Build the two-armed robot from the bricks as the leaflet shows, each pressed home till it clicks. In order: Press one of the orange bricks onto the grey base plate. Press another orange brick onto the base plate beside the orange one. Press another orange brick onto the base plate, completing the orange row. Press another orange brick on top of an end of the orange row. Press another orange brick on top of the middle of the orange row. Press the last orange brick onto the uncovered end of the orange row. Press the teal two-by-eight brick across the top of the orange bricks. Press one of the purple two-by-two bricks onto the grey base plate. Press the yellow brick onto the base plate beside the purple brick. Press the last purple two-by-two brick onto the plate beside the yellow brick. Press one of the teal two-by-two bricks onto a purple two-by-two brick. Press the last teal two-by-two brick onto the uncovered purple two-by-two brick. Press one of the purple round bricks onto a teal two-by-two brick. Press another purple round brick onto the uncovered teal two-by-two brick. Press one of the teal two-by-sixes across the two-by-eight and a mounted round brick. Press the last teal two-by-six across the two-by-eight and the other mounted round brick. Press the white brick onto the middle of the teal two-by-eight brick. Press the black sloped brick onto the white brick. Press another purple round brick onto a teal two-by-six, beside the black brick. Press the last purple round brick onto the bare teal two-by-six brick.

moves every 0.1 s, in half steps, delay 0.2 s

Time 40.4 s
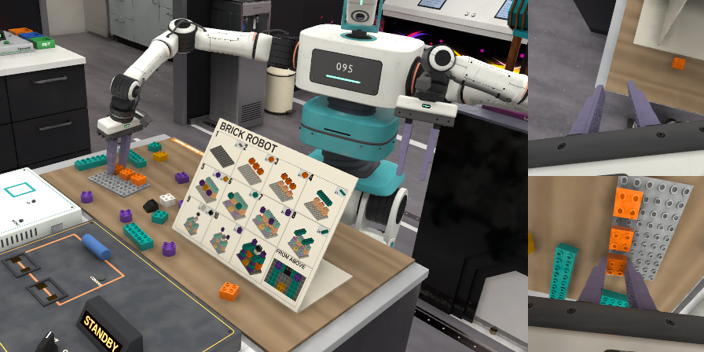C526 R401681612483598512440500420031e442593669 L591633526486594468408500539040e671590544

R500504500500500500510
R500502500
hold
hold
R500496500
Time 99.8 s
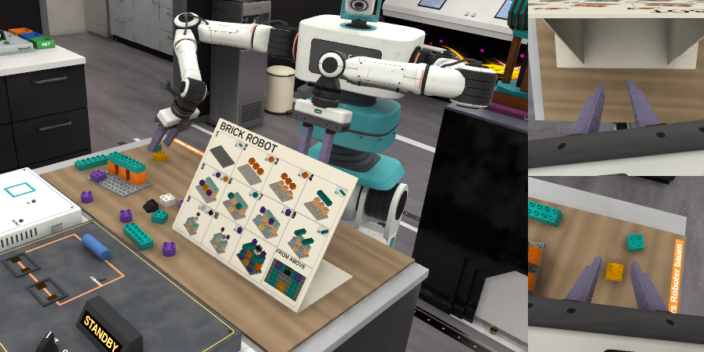C526 R427674644456582536563500577050e445591688 L534643540488598483419500559040e614578528

R500530500
R502528499500502500464
R502518499
R500508500500500500500
hold
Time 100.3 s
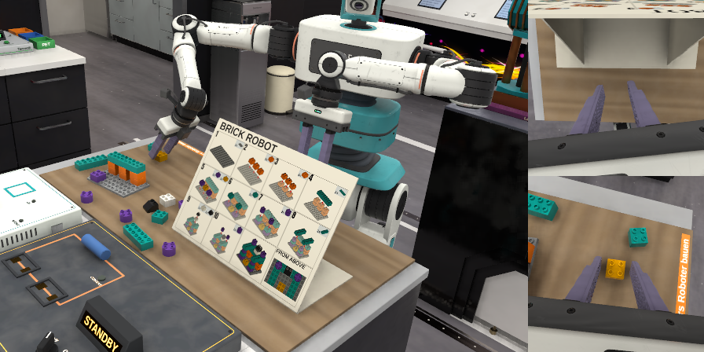C526 R428680643456582537564500577050e444592685 L534643540488598483419500559040e614578528

hold
hold
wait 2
R500480500
R498456496
R489438479
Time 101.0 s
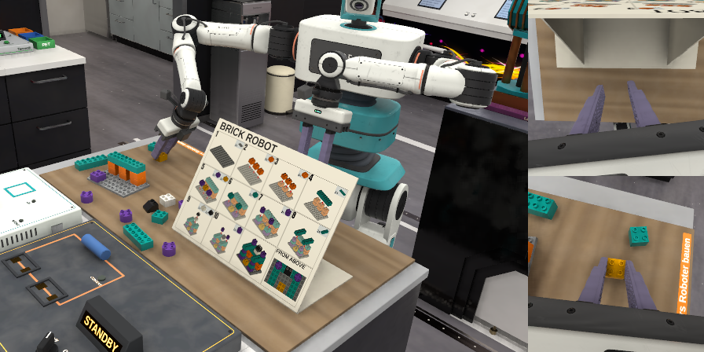C526 R428681644456582537564500577030e444592685 L534643540488598483419500559040e614578528

R477430458
R465442435500498500500
R456462422
R452470415501498502500
R451472413
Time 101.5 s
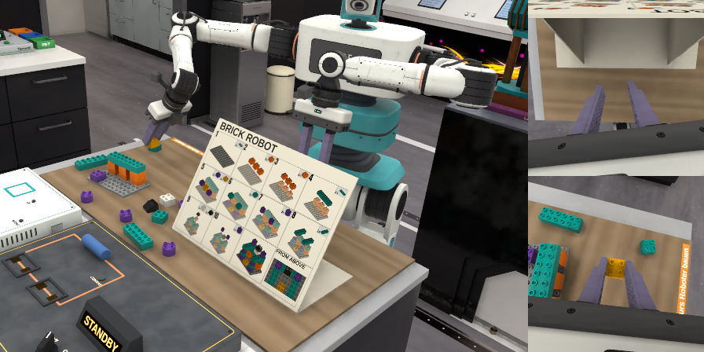C526 R422665632456582536563500577030e444589682 L534643540488598483419500559040e614578528

R454472414
R452472415498496501500
R452478415
R452492415e514496415
R457526425499496503500e516508421
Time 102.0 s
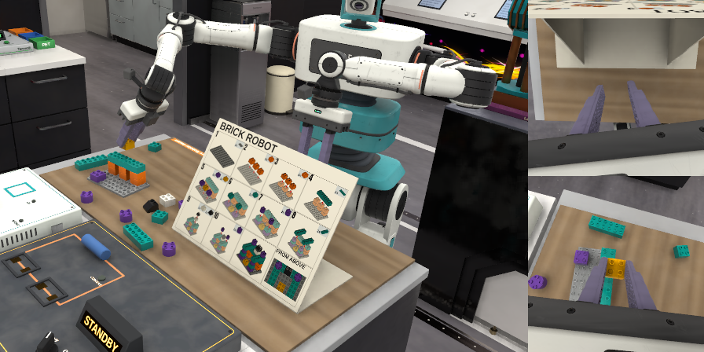C526 R408657608456582536562499578030e442585659 L534643540488598483419500559040e614578528

R467558443
R480574467
R492576489
R497562499
R499544503
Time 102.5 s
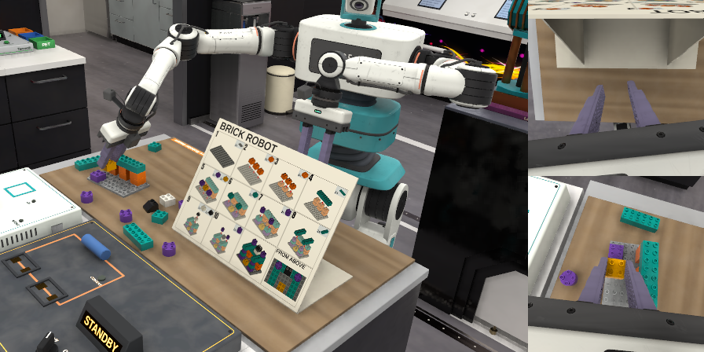C526 R400669593455582536561499579030e447590639 L534643540488598483419500559040e614578528

R501522502
R500506500
hold
hold
R500506500
R500510500
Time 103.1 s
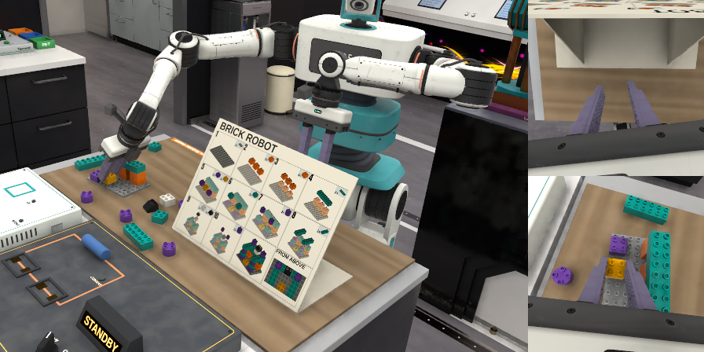C526 R400677593454582535561500579030e447595638 L534643540488598483419500559040e614578528

R500510500
R500508500499500498500
hold
hold
hold
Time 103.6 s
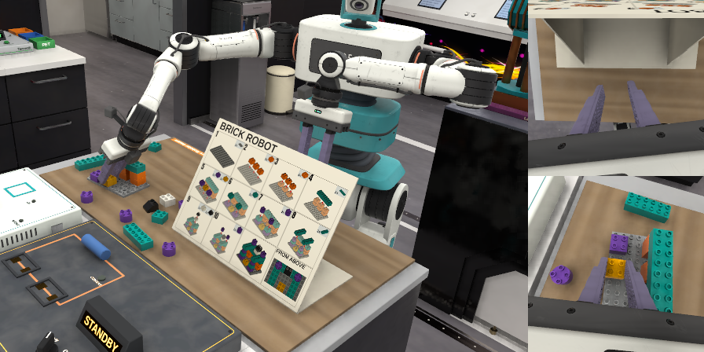C526 R400678593455582535561500579030e448596637 L534643540487598483419500559040e614578528

R501500502
R501498502500498500500
R498500501
R500504500500500500500
hold
hold
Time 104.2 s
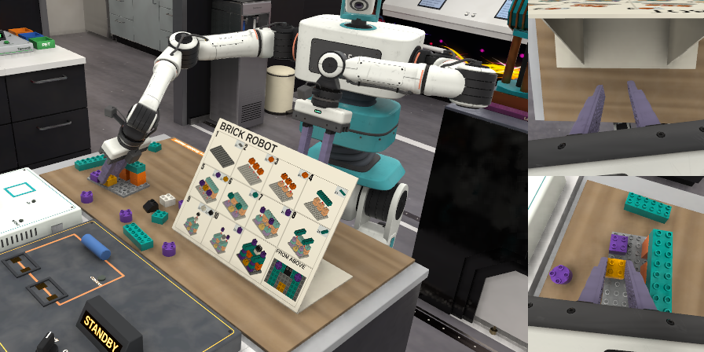C526 R400678593455582534560500580030e447596638 L534643540488598483419500559040e614578528

R502500499
R502496499
hold
R502498499
R502504499
R500508500
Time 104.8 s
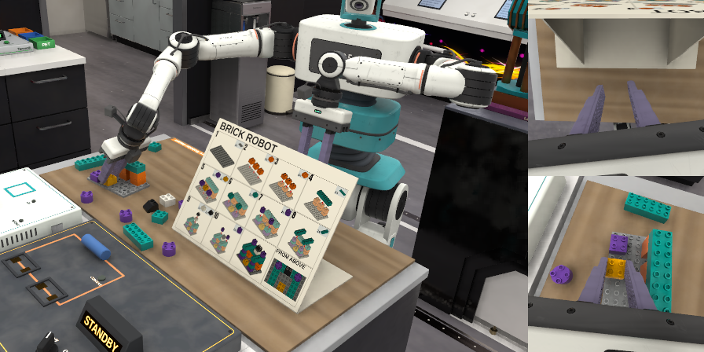C526 R400678593455582534560500580030e447595638 L534643540488598483419500559040e614578528

hold
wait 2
R500500500
R500496500500502500500
R498496501
hold
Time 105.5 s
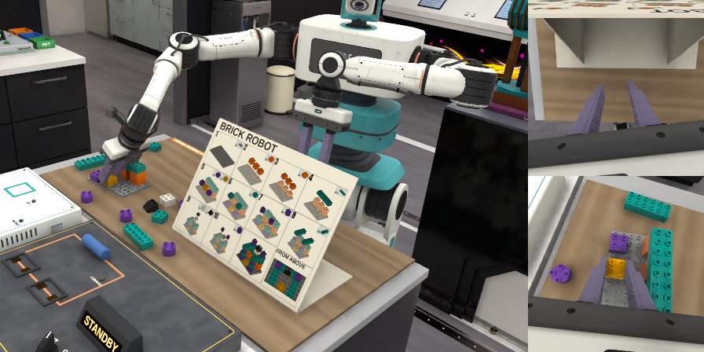C526 R400678593455582535560500580030e448596638 L534643540487598483419500559040e614578528

R498504501
R498508501
R500506500
hold
hold
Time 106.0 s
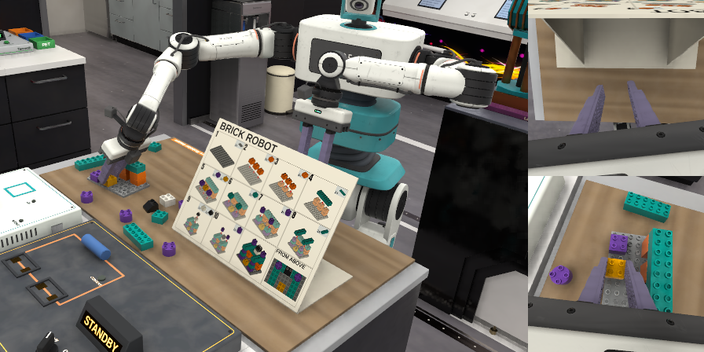C526 R400678593455582535561500579030e448596637 L534643540488598483419500559040e614578528

R498510501499500498500
R498518501
R496524502498500496500
R495528503
hold
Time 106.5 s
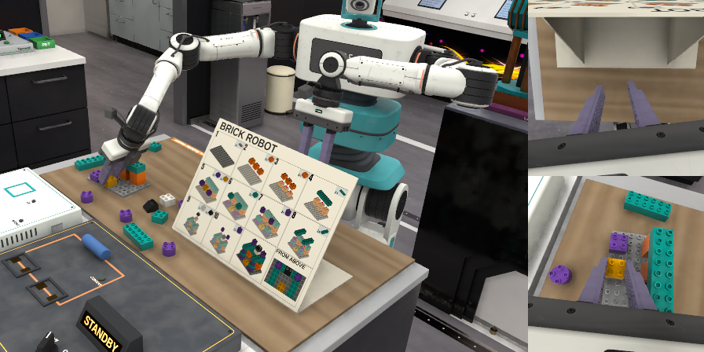C526 R400679593455582535561500579030e448596637 L535643540487598483419500559040e614578528

hold
hold
R498514501499500498500
R500504500500500500510
R500502500
hold
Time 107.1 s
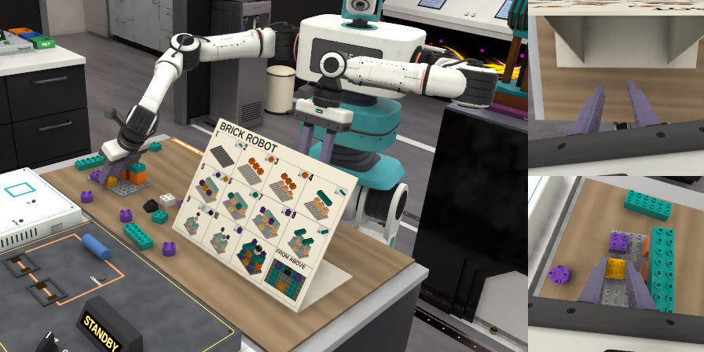C526 R400679593455582535561500579030e448597637 L535643540487598483419500559040e614578528

hold
hold
hold
R500496500
R500480500
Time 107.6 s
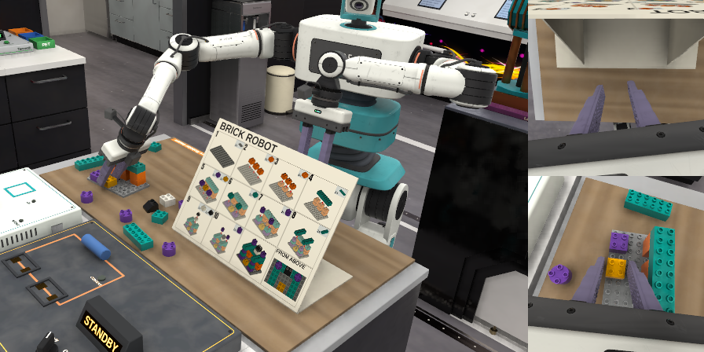C526 R400680593455582535561500579040e448597637 L534643540488598483419500559040e614578528

R504464495499498498500
R520454473493486492500
R539456450489474483510
R554476432487464475500
R566498424486458469500e500490500
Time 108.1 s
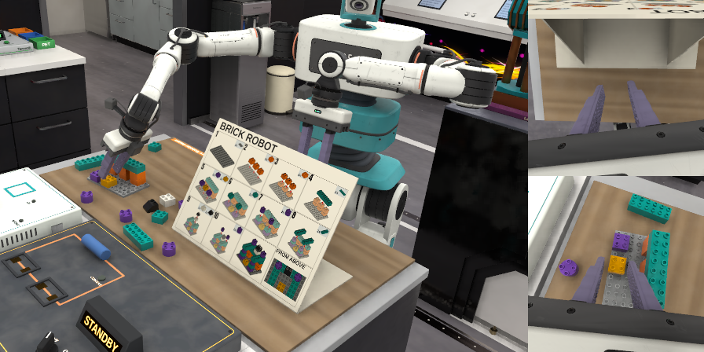C526 R403671589456585529555500584040e447593640 L534643540488598483419500559040e614578528

R574510426486456466500e500498496
R580508434488454465500e501502497
R587508446492454464500
R591508458496454463500
R598508475499454464500
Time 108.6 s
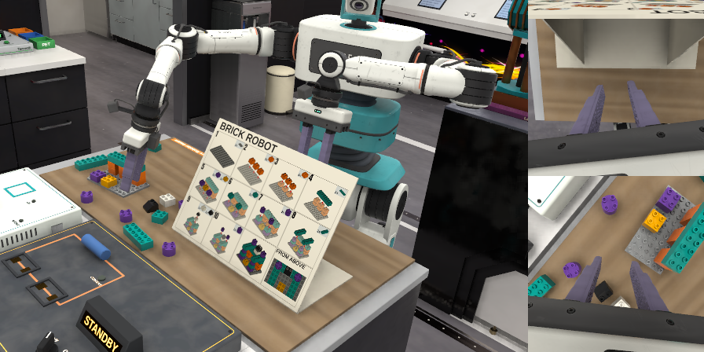C526 R423671570478597504517500599050e446590641 L534643540488598483419500559040e614578528

R602506491502456465500
R603504501506458465500
R599506506507460467500
R571510505506470477500
R541516505504482486500
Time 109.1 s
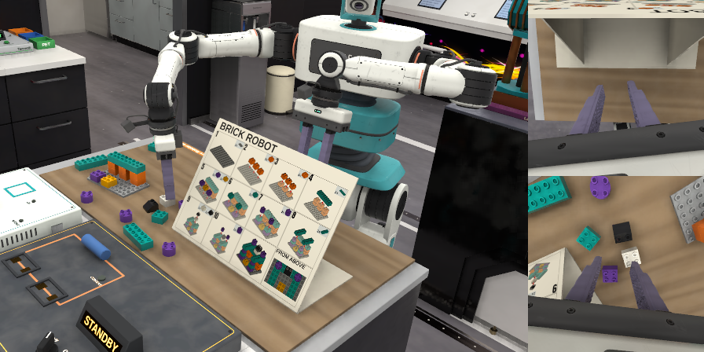C526 R451673566511599504474499597050e447594638 L534643540488598483419500559040e614578528

R518510504503492494500
R505504502501498497500
hold
hold
hold
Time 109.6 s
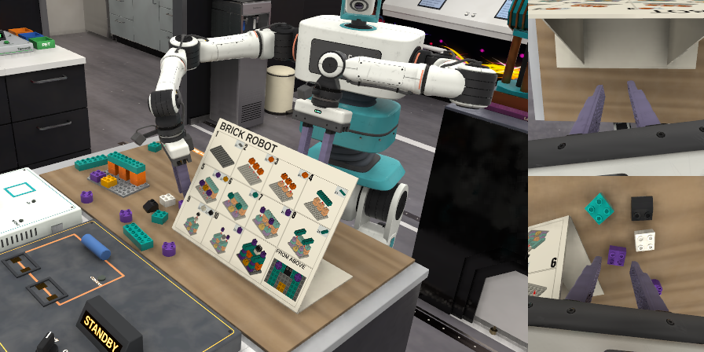C526 R459675567519598508462500592050e449596635 L534643540488598483419500559040e614578528

R500514500
R500526500
R499530498
R497528499500500500465
R500520500
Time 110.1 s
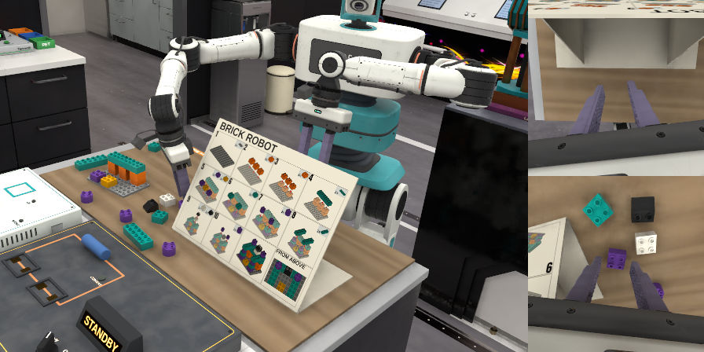C526 R459679566519598508462500593050e449598635 L534643540488598483419500559040e614578528

R500508500
hold
hold
hold
hold
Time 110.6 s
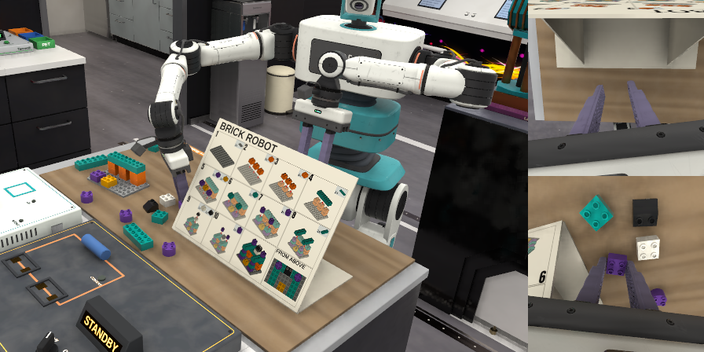C526 R459682566519598508462500593031e449600634 L534643540488598483419500559040e614578528

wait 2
R498478501
R495454503500504500500
R470440512500520500500
R442442522500538500500
R418460533500552500500
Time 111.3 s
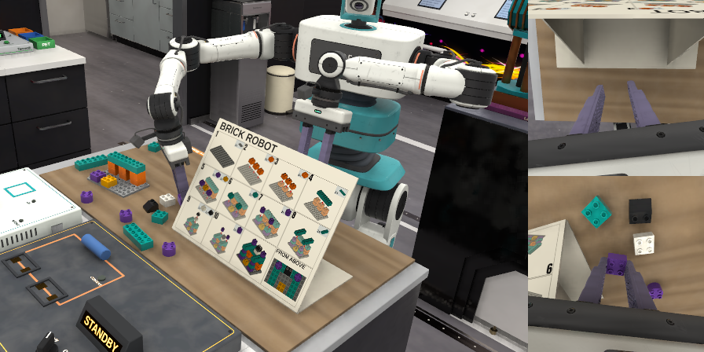C526 R457675567519598507465500594030e448597635 L534643540488598483419500559040e614578528

R405484538502560499500
R400492538502562499500
R399494536500564500500e491490541
R397494537498564501500
R402500537501560502500
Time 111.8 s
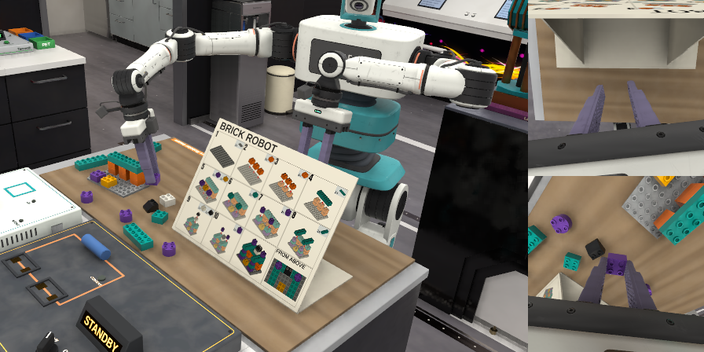C526 R433668576521598497518499598030e444594648 L534643540487598483419500559040e614578528

R421522531501548502500
R445544520501534502500
R470548512501520502500
R489540501
R499524498
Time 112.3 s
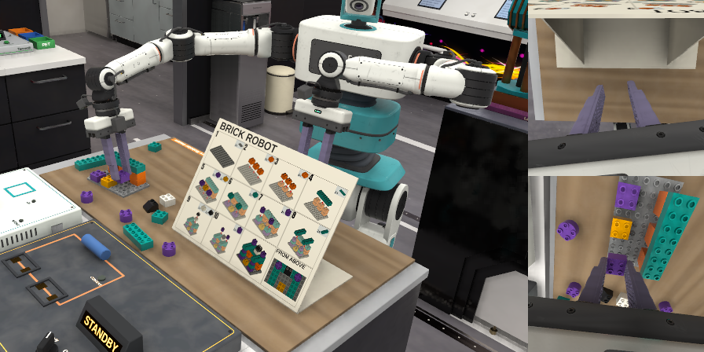C526 R412673584517598488560499580030e443595653 L534643540488598483419500559040e614578528

hold
hold
hold
R500506500
R498510501
R500512500
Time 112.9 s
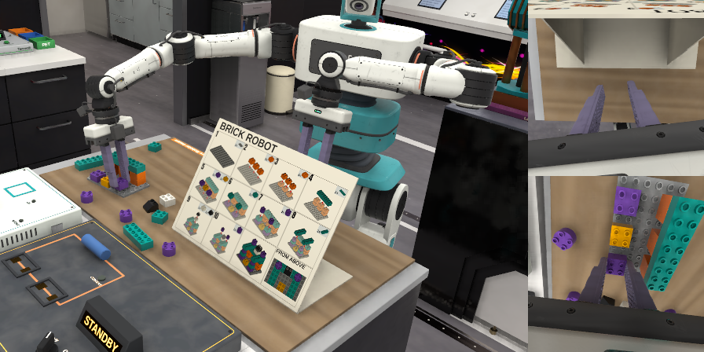C526 R411678584516598488561500579030e443598653 L534643540488598483419500559040e614578528

R502510499
hold
hold
R502512499
R502520499
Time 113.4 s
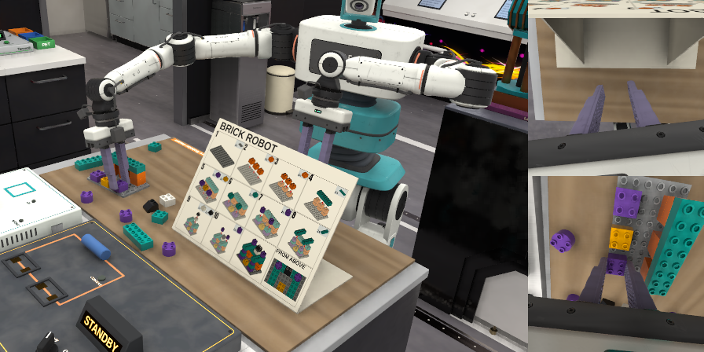C526 R411680584516598487561500579030e443598652 L534643540487598483419500559040e614578528

R502528499
R502530499
hold
hold
hold
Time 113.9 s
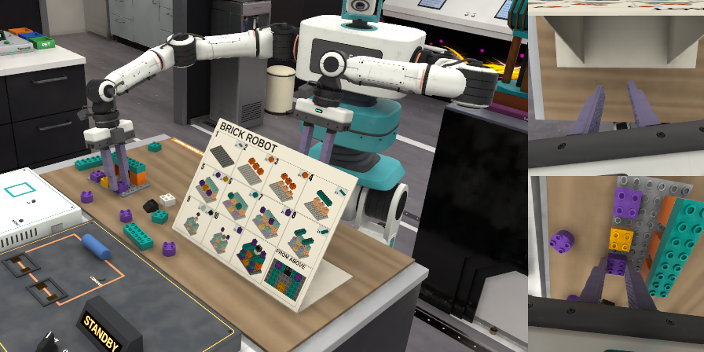C526 R411680584516598487561500579030e444599651 L535643540487598483419500559040e614578528

hold
R502516499
R500504500500500500510
R500502500
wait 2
R500496500
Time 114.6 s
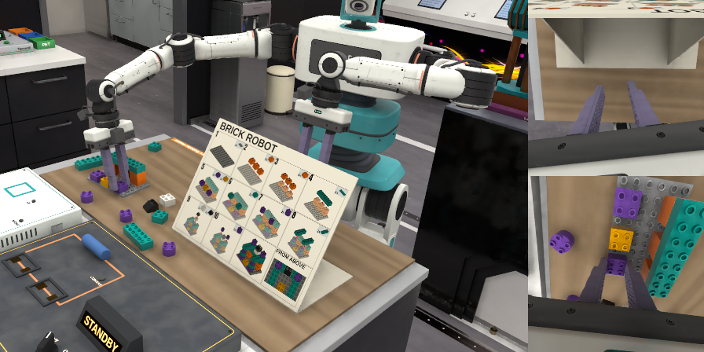C526 R411680584516598487561500579036e443599652 L534643540488598483419500559040e614578528

R502476499
R506458494500498500500
R525454475504494503500
R547460452506488506510
R562480435507482510500
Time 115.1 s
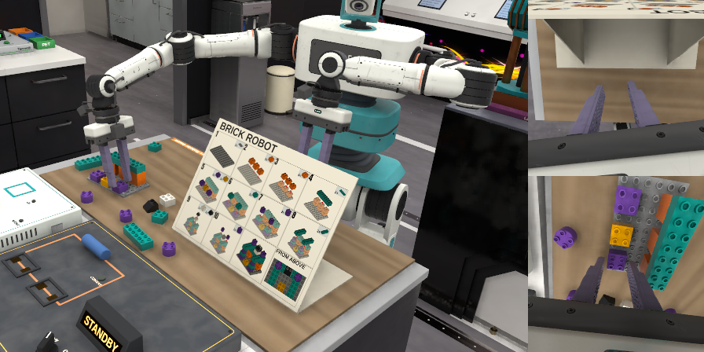C526 R411676584516598487561500580040e443597653 L534643540488598483419500559040e614578528

R570500428508480511500
R571510425507480512500
R571510425506482511500
R569510426506482511500
R565510431504482512500
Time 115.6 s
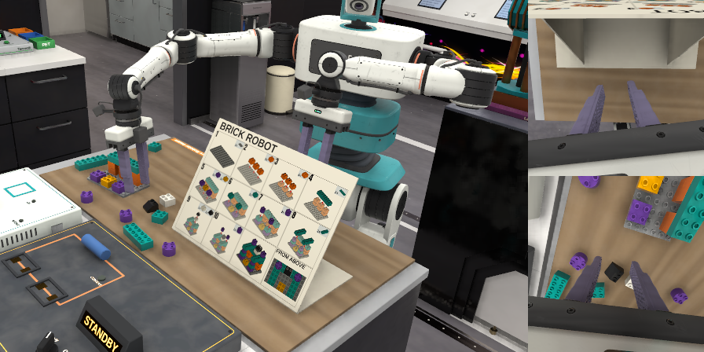C526 R428672567509600495547500588050e446594640 L534643540488598483419500559040e614578528

R549514448502486508500
R530518468503492505500
R513512486501496502500
R504504495
hold
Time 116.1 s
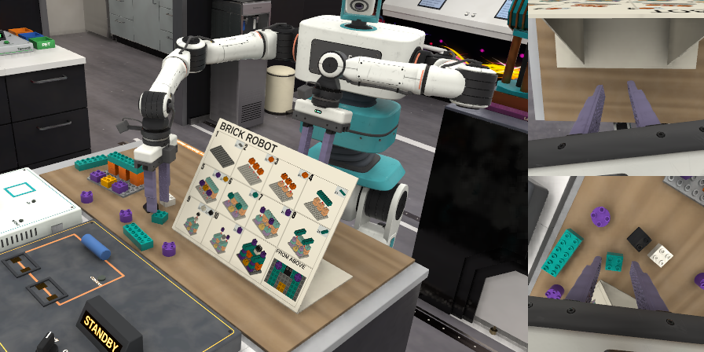C526 R443675551500600500534499594050e455595624 L534643540488598483419500559040e614578528

hold
R500514500
R498526501
R498530501
R500528500500500500464
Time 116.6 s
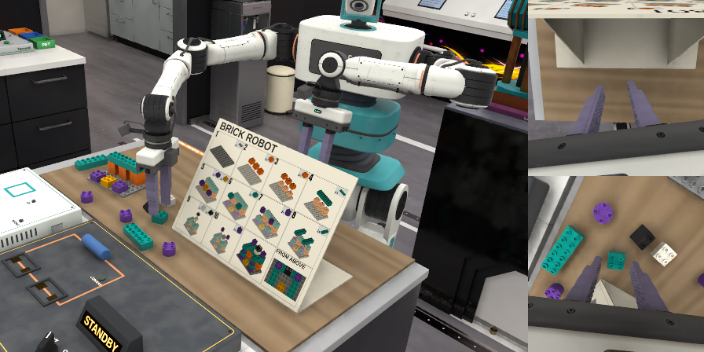C526 R444677550500600500534500594050e455596623 L534643540488598483419500559040e614578528

R502518499e503502494
R499508498
hold
hold
hold
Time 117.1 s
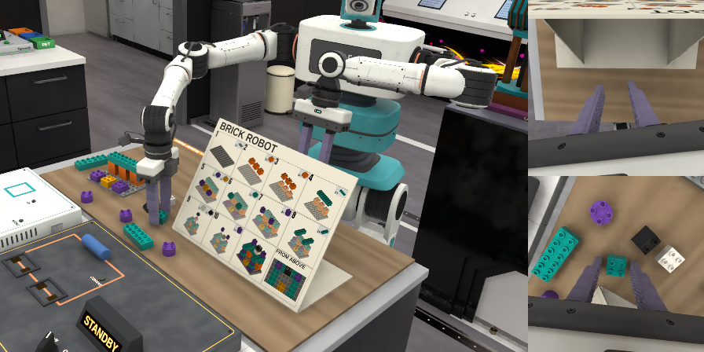C526 R444682550500600500534500594038e456598622 L534643540488598483419500559040e614578528

hold
hold
R501480502
R497458504
R483442518500504500500
R465440537500510500500
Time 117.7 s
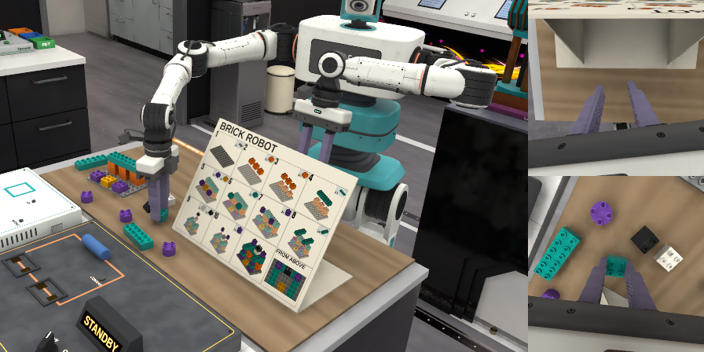C526 R443679550500600500534500594030e455597623 L534643540488598483419500559040e614578528

R446460556500514500500
R435482569502518499500
R431494574502520499500
R431494571500518500500
R431494571500518500500
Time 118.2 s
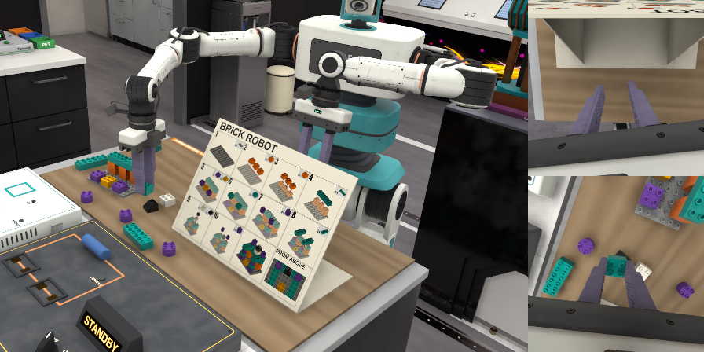C526 R430669564500600500545500589030e449591635 L534643540487598483419500559040e614578528

R433496570500518500500
R442504561501516502500
R453514548503512501500
R472524529502508499500
R490530510
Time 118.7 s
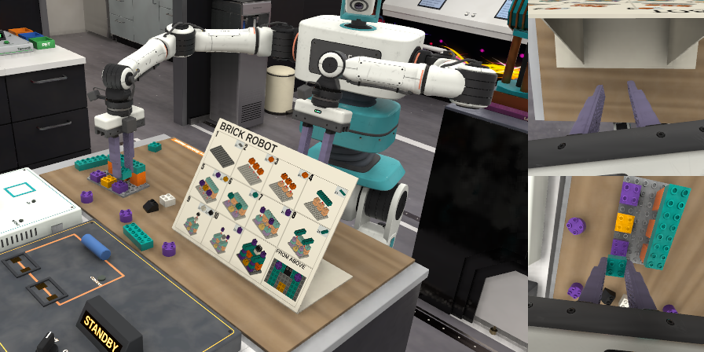C526 R413669582500600500559500581030e444591650 L534643540487598483419500559040e614578528

R496520502
R500508500
hold
hold
R502504499
R502510499
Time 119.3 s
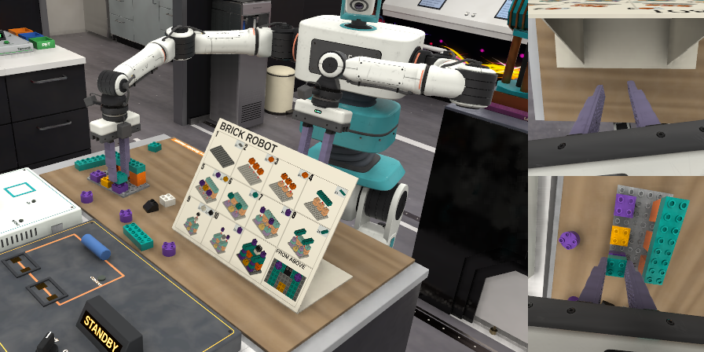C526 R410673585500600500561500579030e443593651 L534643540488598483419500559040e614578528

R502512499
R500510500
R500506500
hold
hold
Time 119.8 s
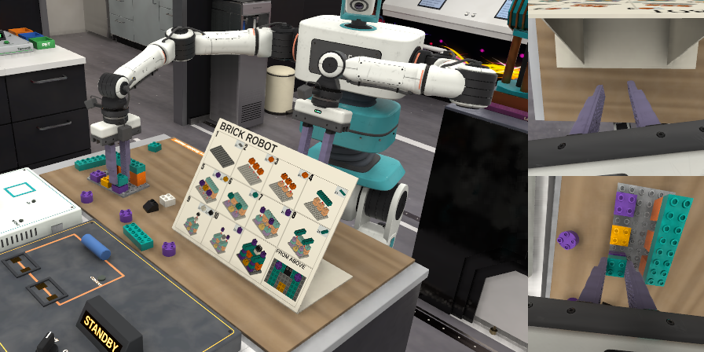C526 R411675585500600500561500579030e444594650 L534643540487598483419500559040e614578528

R498502501
R499498503
R499500503
R500504500
hold
R500504500
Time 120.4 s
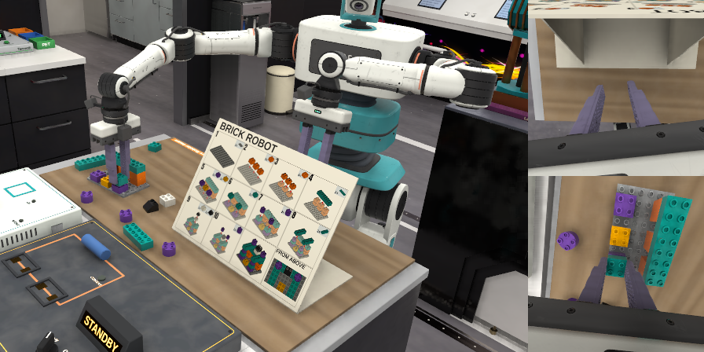C526 R410675585500600500561500579030e443594651 L534643540488598483419500559040e614578528

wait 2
R500512500
R500520500
R500526500
R500528500
R500530500
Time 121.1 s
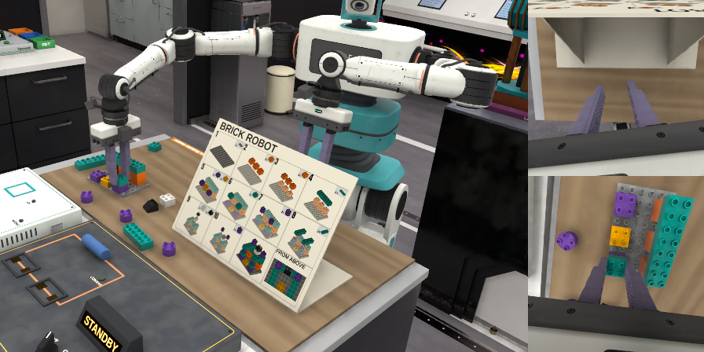C526 R410676585500600500561500579031e444595650 L535643540487598483419500559040e614578528

hold
hold
R500516500
R500504500500500500510
R500502500
hold
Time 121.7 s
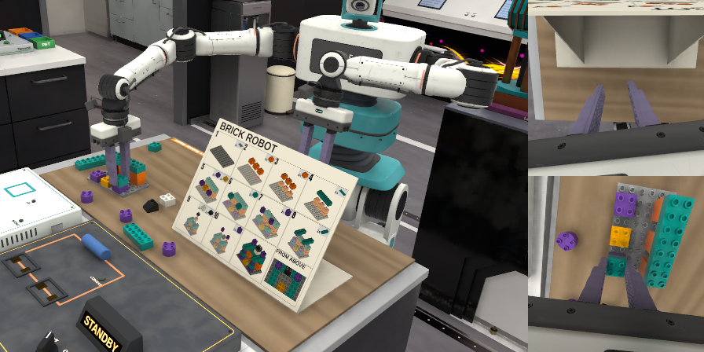C526 R410676585500600500561500579030e444595650 L535643540487598483419500559040e614578528

hold
R500496500
R500476500
R501456502500496500510
R501440515502480504500e496468522 Le500498500
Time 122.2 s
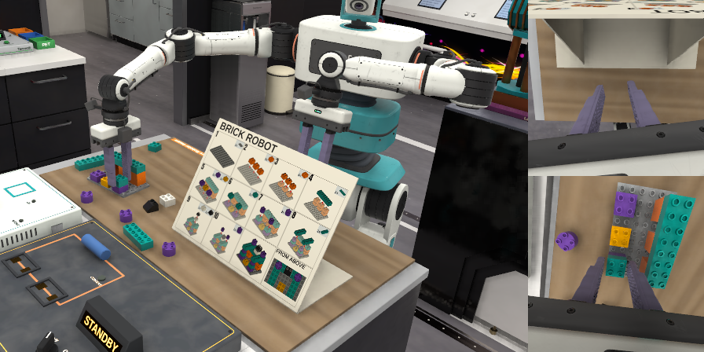C526 R410676585500600500561500579040e443595651 L534643540488598483419500559040e614578528

R501434531504462507500e495462537
R501454545505448509500
R502480551505440509500
R502496549503440510500
R501502547503440510500
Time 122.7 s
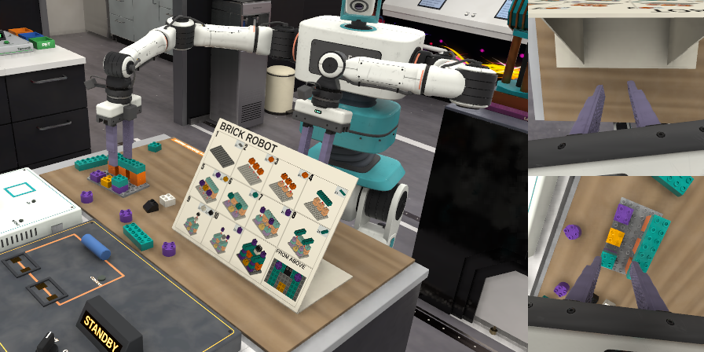C526 R411662591495600501538501592050e442588659 L534643540488598483419500559040e614578528

R501504547501438511500
R502504546499438512500
R502506546497440511500
R504506546496440509500
R504506546496438509500
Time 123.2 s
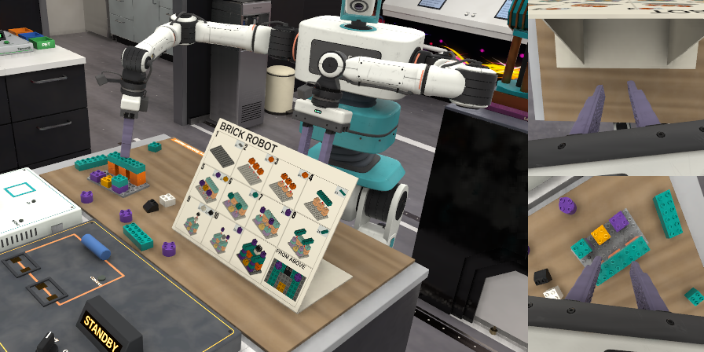C526 R411662605484599497479500598050e443589679 L534643540488598483419500559040e614578528

R503504544496438509500
R506504545493438508500
R508506544492438507500
R508506544492438507500
R508504544489438506500
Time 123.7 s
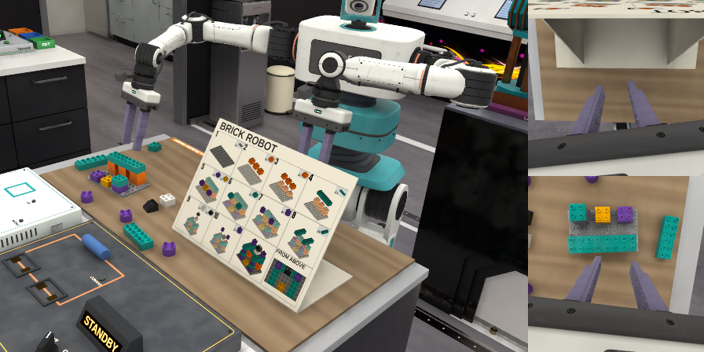C526 R412663617482596481428500569050e450592701 L534643540488598483419500559040e614578528

R510504544488438504500
R510504544490438503500
R511506546489438501500e527514529
R511506546488438499500e520518521
R513504545488436499500
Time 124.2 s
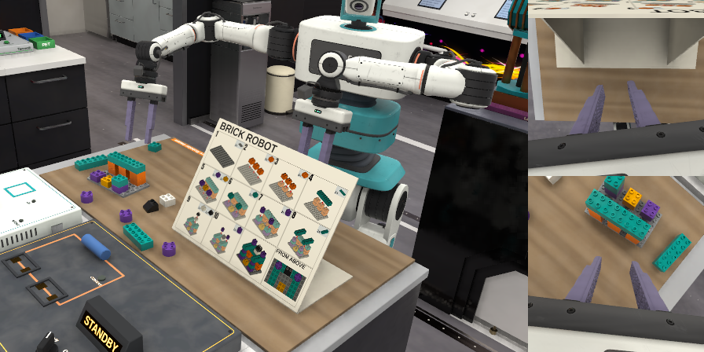C526 R415664629494593464402500517050e460594716 L534643540487598483419500559040e614578528

R515504549490436499500
R513504550491438496500
R513504550491438496500
R514504551491436496500
R515506553492438493500
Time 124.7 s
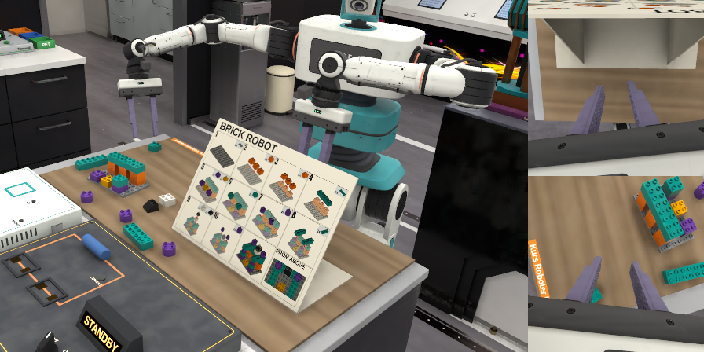C526 R418666643520588457409501459050e463597719 L534643540487598483419500559040e614578528

R515512553493438492500
R513520550493442492500
R507532535497460495500
R502538517499482498500
R501526506500494500500
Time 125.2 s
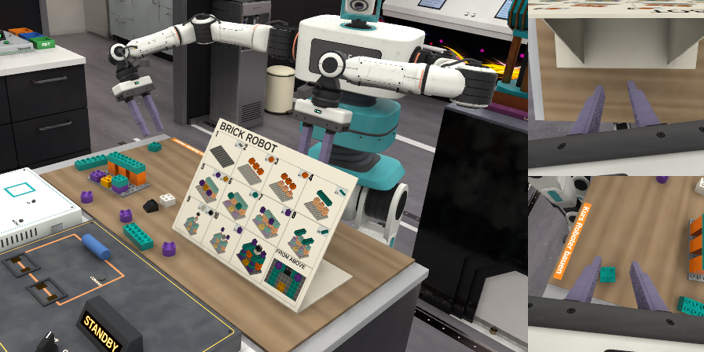C526 R422668657548583470446500416050e455594710 L534643540487598483419500559040e614578528

hold
hold
hold
hold
R500514500
R500526500
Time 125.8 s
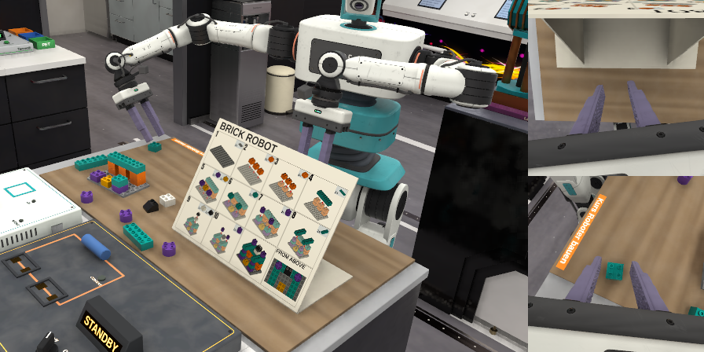C526 R423674660551582474454500411050e453594706 L534643540488598483419500559040e614578528

R499530498
R499528498500500500464
R498518501
R500508500
R500502500
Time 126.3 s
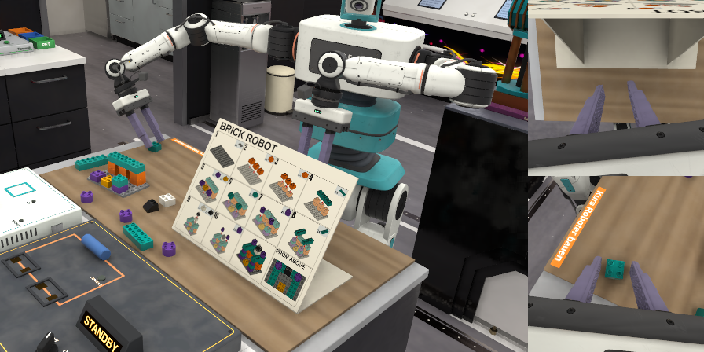C526 R422680659551582474454500411050e452594703 L534643540488598483419500559040e614578528

hold
hold
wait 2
R500478500
R497454495500504500500
R489438472500520500500
